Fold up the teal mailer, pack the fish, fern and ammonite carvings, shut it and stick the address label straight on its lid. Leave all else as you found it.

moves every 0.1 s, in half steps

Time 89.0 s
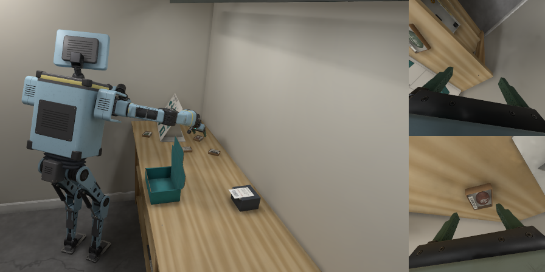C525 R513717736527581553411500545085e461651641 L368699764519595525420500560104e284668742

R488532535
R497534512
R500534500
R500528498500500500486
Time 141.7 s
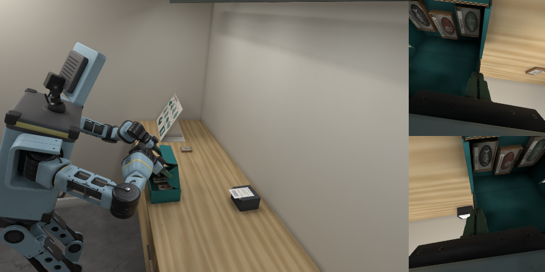C525 R476689537567569526462501593002e445659446 L461690589570569516479498598002e375686630

R484512521512544491500 L498516473495452486500
R482518514512526484500 L493520480500472480500
R479522504510508477500 L485526486505492474500
R479524501508498473500e494524495 L483528489508502473500
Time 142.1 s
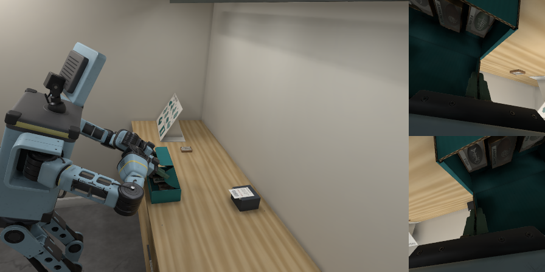C525 R473692539579559515485496599002e445665455 L460693586574559533456504590002e375691624

R480526500508496473500e492522494 L483528489509502474500
R482526501508496473500e490526497 L484530491509502474500
R483528499506496472500e488528499 L486530492511502473500
R484530498505494471500e488528499 L488532493512504474500
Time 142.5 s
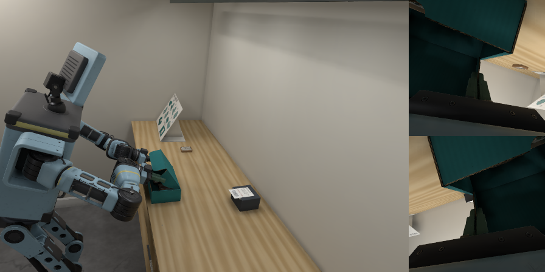C525 R469697538592534519482492598002e443671454 L456698584586534537458508590002e366697626

R487530497503492470500e490526497 L489532494515508474500
R488530496500490470500e489522494 L490532497517510475500
R490530497497488470500e490516493 L490532497520512477500
R495520496492486481500e497502488 L493522500519514489500
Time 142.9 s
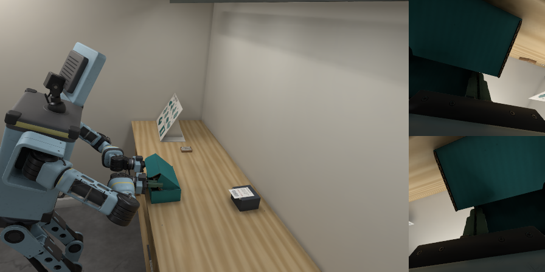C525 R467702536596511525475495597002e441676453 L453704584593511534465506594002e358700629

R498508496488486493500 L497510500517514501514
L498504499
hold
R500504500497498500500 L502502501
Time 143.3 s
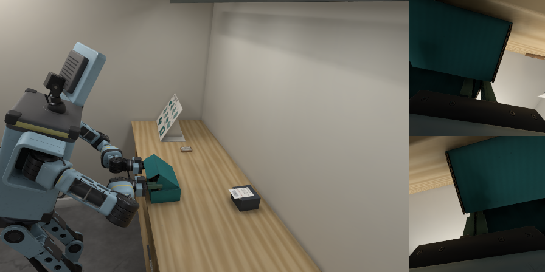C525 R466703536595509530469501595002e441674450 L452705584595509529471499596016e356699632

L497500500
L466490494
L436480491502504504500e473496522
L437480513509518522500e465458562
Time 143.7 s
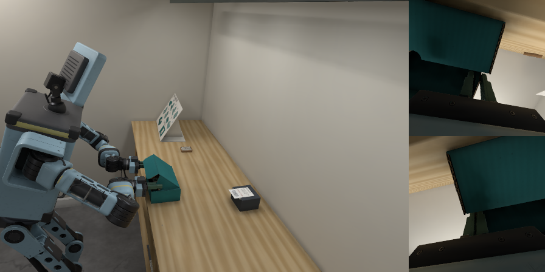C525 R466703536595508531468501595002e441674450 L448703583595509528472499596016e353699634

L459480537518534539500e463414595
L480478543522542547500e469390597
L492480534521542549500e480386578
L501478518519540545500e500394556
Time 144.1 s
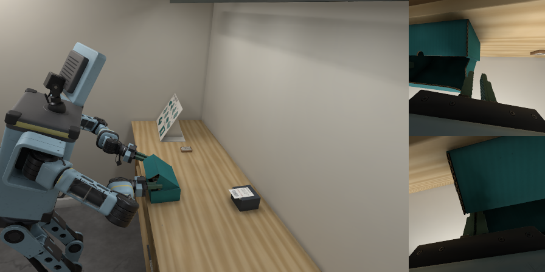C525 R466703536595508531468501595002e441674450 L440698591593537505502480598016e347678652

L509478504517538543500
L515480497517536543500
L518476496519538545500
L515476497519540547500
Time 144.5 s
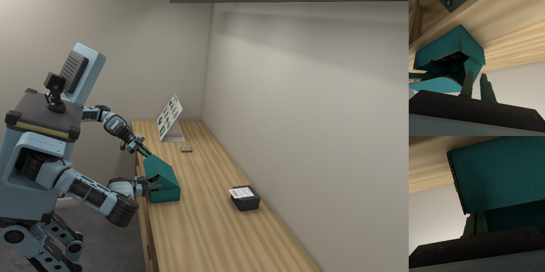C525 R466703536595508531468502595002e441674450 L443693591576564489536473589016e353660657

L514472495520540550500e558442487
L514470495521544551500e568454474
L512468494520546553500e575454464
L514466495520546553540
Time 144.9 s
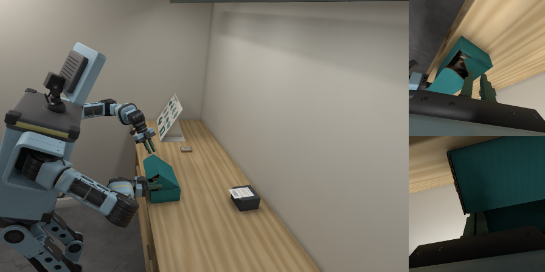C525 R466703536595508531468502595002e441674450 L446688591547586482566479572016e367648652

L517474475519542547540
L522486449517536541540
L527496428516530535540
L530502417514528531540
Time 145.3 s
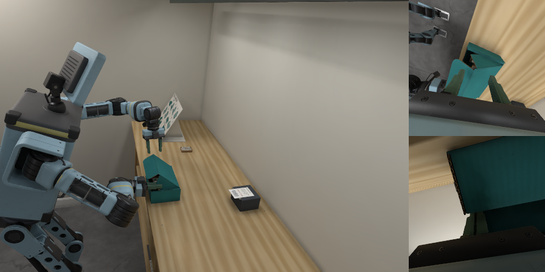C525 R466703536595508531468502595002e441674450 L450683583511598486588497548055e387641636

L532504411513526530529
L533504414514524528500
L522502441509516517500
L508502476502506507500
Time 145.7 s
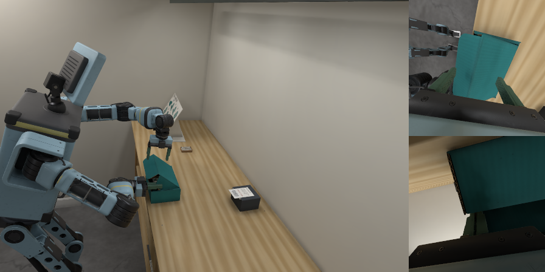C525 R466703536595508532468502595002e441674450 L456683564487599496594514530091e402638611

L502502501500500500500
hold
hold
hold
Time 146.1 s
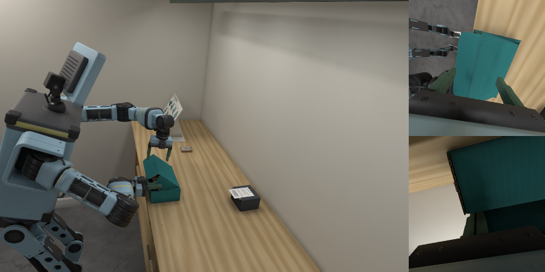C525 R466703536595508531468502595002e441674450 L456683564487599496595514530091e402638611

hold
hold
L502500501
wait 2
L494518501501500498490e497502510
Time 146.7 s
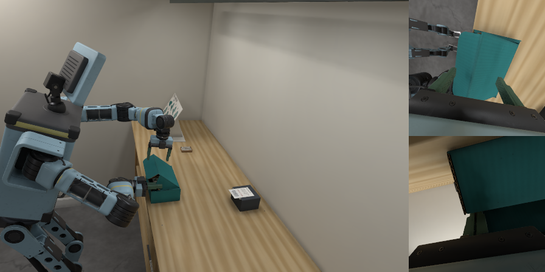C525 R466703536595508531468502595002e441674450 L457684564487599496595513530091e402638611

L489536501501500496500e493512520
L486544502501498496500
L487540500502500494489
L492534501505500486500
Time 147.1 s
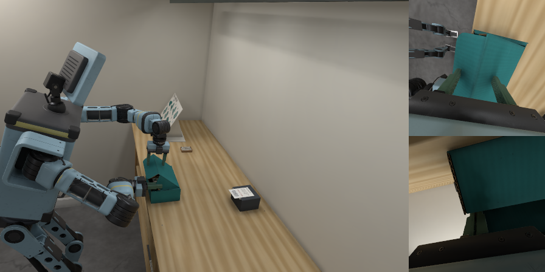C525 R466703536595508531468502595002e441674450 L454692564492600498595508530070e400642615

L502522501508500476494
R503502500 L506516502508500473500
R503500500499502504514 L504514501507500475500
L503512502505500484500
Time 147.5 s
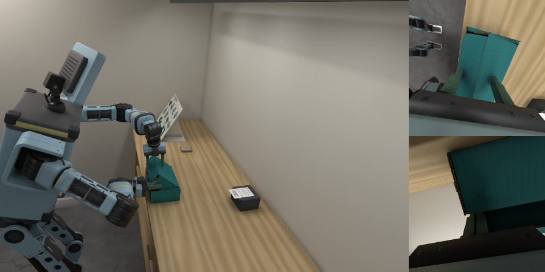C525 R466703536595508531469502595009e441674450 L455694565511599503595488530064e398642620

L502508501
hold
R494496501 L501504498
R463488489
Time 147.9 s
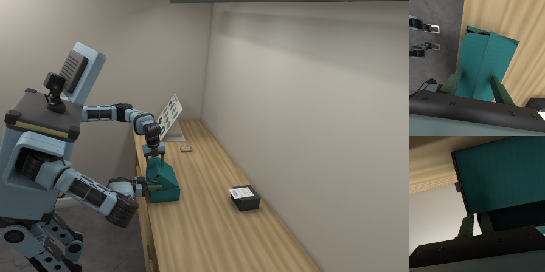C525 R465703535595509531469502595016e441674450 L455695565512599504595488530065e398642620

R435480473e496508492 L503504500501500498493
R457472447e498488460 L506512502504498488500
R502466426e497466425 L508520503509498474490
R530468425e493458417 L509534512515496464490e489504521
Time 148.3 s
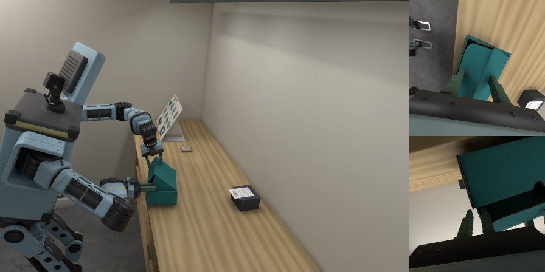C525 R460699524594510532468502595018e440672442 L455693563525597507593474528055e397641621

R538476441e492464431 L506548515515494461490e489512521
R542476452e491466440 L501548516514496465500
R540478458e490468447 L495548514512496471500
R527482471 L491548508511496479500
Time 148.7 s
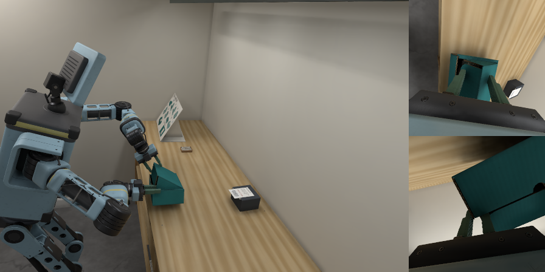C525 R466696517594510532467502594019e438665430 L455697564549586513582450526051e395642625

R515490481 L488554509512496481500
L488558509510496487500
L487562507508496499497
L480562507499498527500
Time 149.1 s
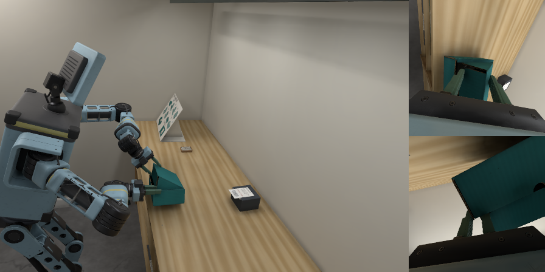C525 R467695516594511532467502595019e438664429 L455699563564575518571434524056e395645625

L474560505491498554503
L466562502488498569500
L466564502487498570500
L464574500487500566500
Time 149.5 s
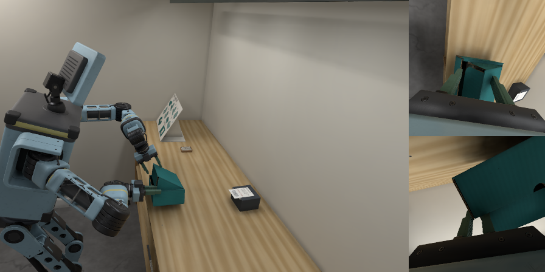C525 R467696516594512532468502595019e438664428 L453698563543590510585456529065e395644625

L463584499490500563503
R503502500500500500500 L503502500500500500500
R503500502
hold
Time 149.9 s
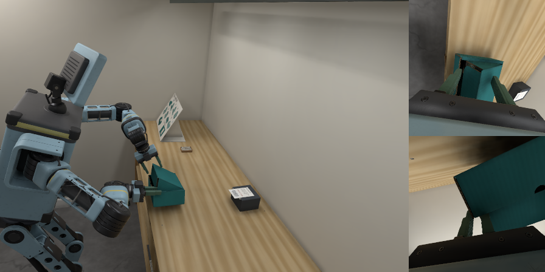C525 R467697516594513532467503595017e438665428 L454698562541591508586459529068e395644626

hold
L497498500500500507497
R501502498 L499498502499500504540
R502510494 L500494500500500500540
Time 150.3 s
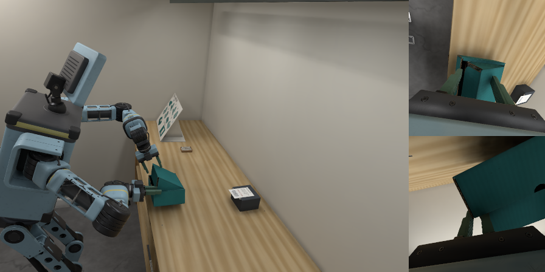C525 R467696516594512532467503594017e438664428 L453698563537592508588462530065e395644625

R503518490 L501492498500500500540
R504528485 L509498484500500503540
R505534484 L518508473501500506540
R504534485e494506495 L521512466501500506540
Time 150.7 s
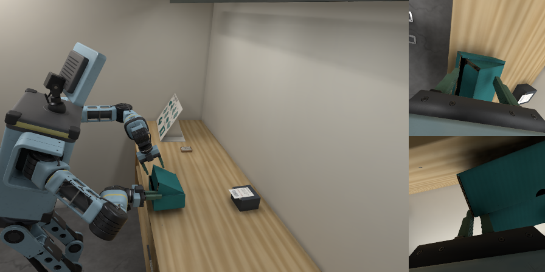C525 R468701513594512532468502595016e436666426 L455697560536593508588464530078e397644622

R504530488 L522512464501500506533
R503524492 L522512464501500506500
R502524491 L521514466501500506500
R502516494 L523512467501500506500
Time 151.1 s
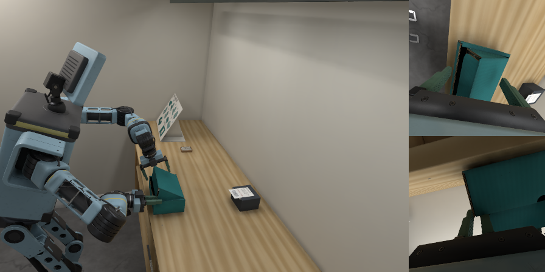C525 R469707511594512532467502595016e435667425 L461700551531595509590468529110e401645612

R502510497 L523512467501500506500
L521512466501502506500
L520510467
L513506480500500503500
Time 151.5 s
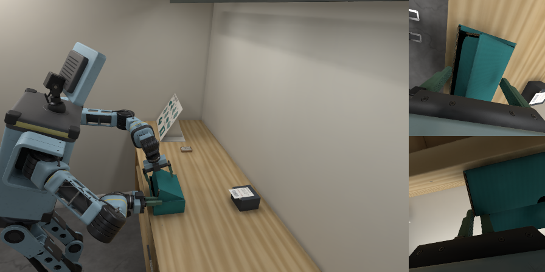C525 R469708511594512532467502595016e435668425 L465702544528596509591471529110e404646602

hold
hold
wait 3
R500502500
hold
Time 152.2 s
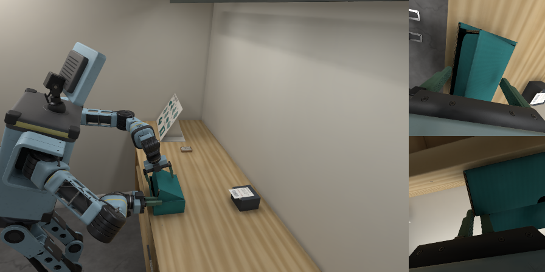C525 R469708511594512532468502595016e435668425 L465702544527596509591471529110e405646601

hold
hold
L506512505
L510522510
L507524508
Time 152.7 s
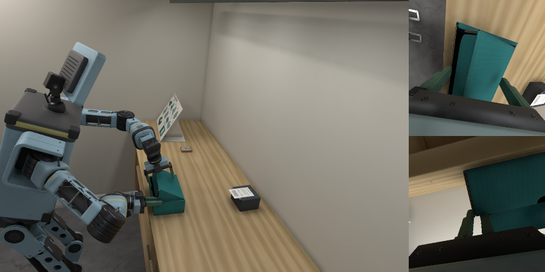C525 R469708511594512532468502595016e435668425 L466704545527596509591471529110e405647601

L502520504
L502518501
L502518501
hold
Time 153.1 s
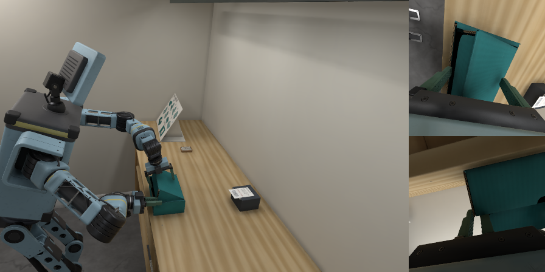C525 R469708511594512532468502595016e435668425 L467706545526596508592472529109e405649601

hold
R494500498
R486498495
R478498493 L502514501
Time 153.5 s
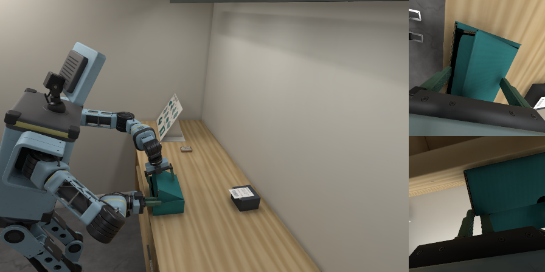C525 R468708510594512532468502595016e435668425 L466706545525596508592474529110e405649601

R473496492 L503514502
R467496490e498502496
R464494488e498502496
R460492487e495504494
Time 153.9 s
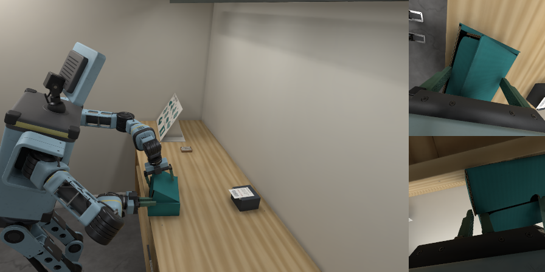C525 R463707508594512532468502595016e434669424 L465706545524597507593475527110e405649601

R458490486e492506491
R470492490
hold
hold
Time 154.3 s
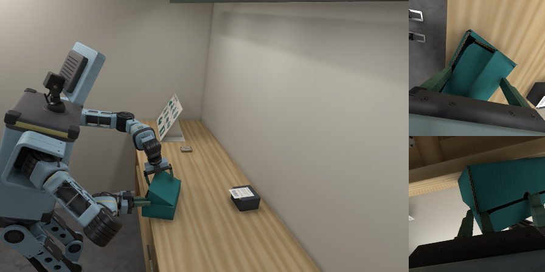C525 R456706507594512532468502595017e433670423 L465706544524597507593475527110e405649601

R498500499501500498500 L510514513
R503500502 L510510513
R514502505501492498500 L511508511
R523502510500486500500 L511508511
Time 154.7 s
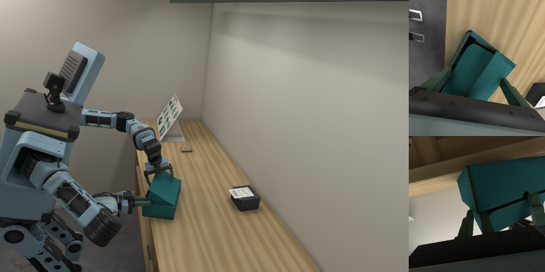C525 R457706507594512532467502594016e433670423 L466706544525597507592474528110e405649601

R519502505500488500500 L510510507
R509502502
hold
R502502501500500500500 L502502501500500500500
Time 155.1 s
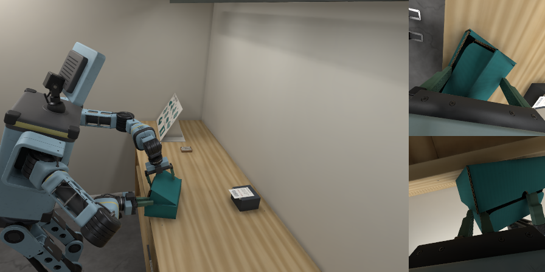C525 R459706508591511539461501592016e432668420 L467705545526596508592473529110e405649601

hold
hold
hold
hold
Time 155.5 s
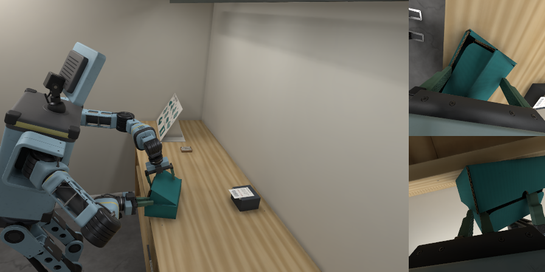C525 R459706508591511539461501592016e432668420 L467705545525597507592474529110e405649601

R510500503500492500500 L503504500
R521500506500484500500 L504508501
R531500509500480500500
R533500513499476502500 L502508501
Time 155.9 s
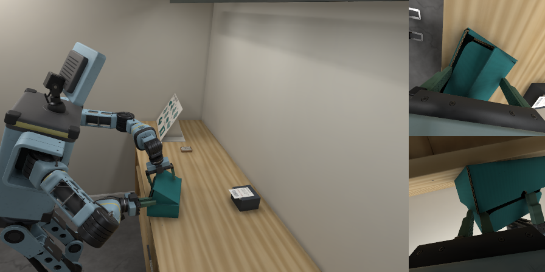C525 R463706509587511548452500588016e431664416 L468705545526596507592473529109e405649600

R533500516497472500500
R533500516498472499500e497470485 L500508500
R530500513500478500500
R524502511500484500500 L498506499
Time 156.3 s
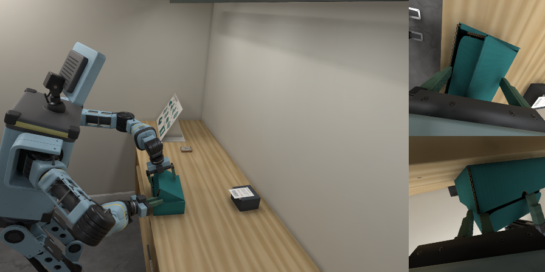C525 R469706512577511562437501578016e430658412 L468705546526596507592473530109e405649600

R512502507500492500500 L492496497
R506502502500498500508 L489486491501502498496
R504500498 L497484475505500486500
R506500495500500500511 L504488458510500477492
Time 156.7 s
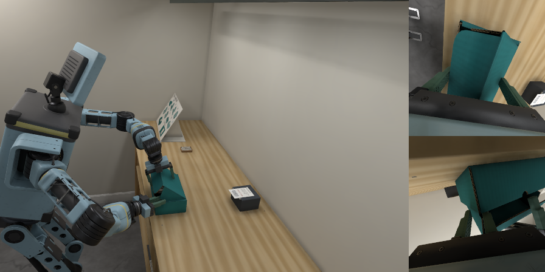C525 R471707513574511567433501574024e430657412 L467704545527596508591472529105e405647600

R506500492 L507494445508500476500
R506502492500500500508 L509496442506500479495
R506500492 L511494443506500482500
R505500494 L509496446505500484497
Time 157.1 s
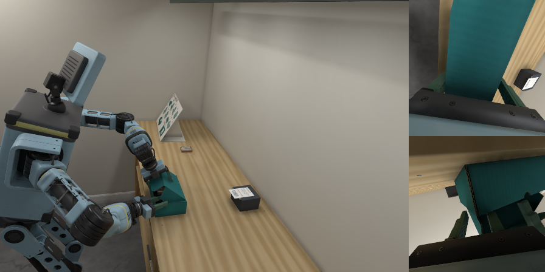C525 R473707511574511567433501574041e429657411 L469702532544589514585454527095e407647590

R504500495 L506496456504500485500
L504498468503500490500
L503500482502502494500e502492481
hold
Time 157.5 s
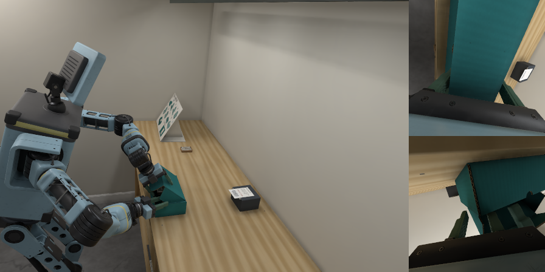C525 R473706511574511567433501574041e429656410 L470701524551584516581446525092e407646583

L500500500500500500500
hold
hold
R487498487 L496504499500500500508
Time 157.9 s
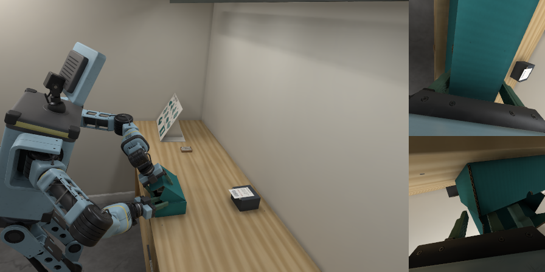C525 R473706511574511567433501574041e429656410 L470701524551584516580446525092e407646583

R473494477 L492504501499500502516
R460492464 L481500511496500515500
R453488459 L475490523492500527500
R453486459 L474484533490500533500
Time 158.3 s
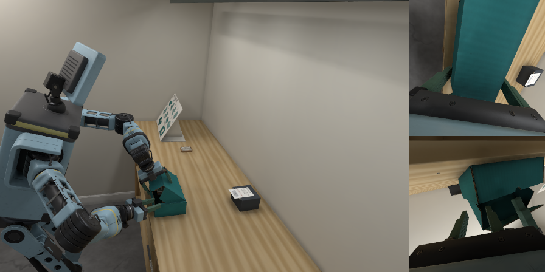C525 R464704503574511567433501574041e422655403 L466700528540591513587458527108e407646587

R463486466 L474482538489500534500
R479492481 L477480540489500534500
R492498494 L478480539489500534500
L484480531489502534500
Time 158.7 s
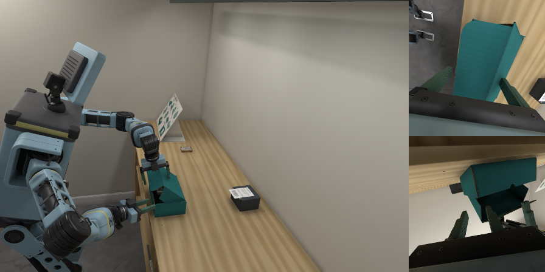C525 R460703499574511567433501574041e417654398 L461696536516599505594483530108e406645594

L490482523489500534492
L499482512490500536500
L504486505491500531483
L510492503494500518500
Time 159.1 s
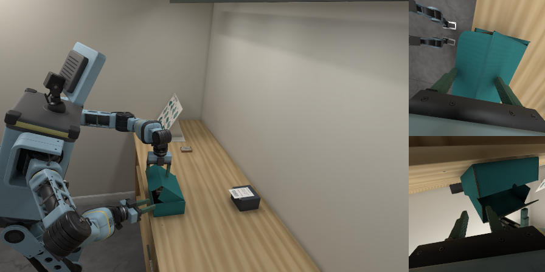C525 R460703499574511567433501574041e417654398 L461692538492600497595508529083e407644590

L515498504
L510500503
L504500501500500500500
L502502501
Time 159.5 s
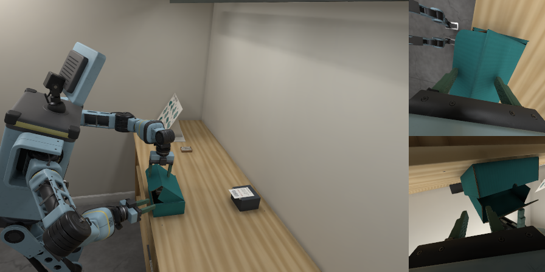C525 R460703499574511567433501574041e417654398 L462692539491600497595510529083e407644587

hold
hold
hold
L495504504501500498493
